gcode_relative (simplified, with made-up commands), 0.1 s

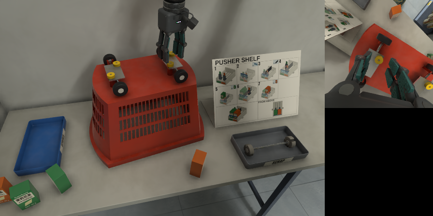R 730 -327 367, 3 -1 -100, 45 89 1, 48. Base. Camera 421 281 746, 36 -64 -68, -87 -50 1

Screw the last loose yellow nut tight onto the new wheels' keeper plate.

G91 G1 X-9.7 Y1.3 Z18.2 A-0.7 B-5.3 C0.1 S79.8
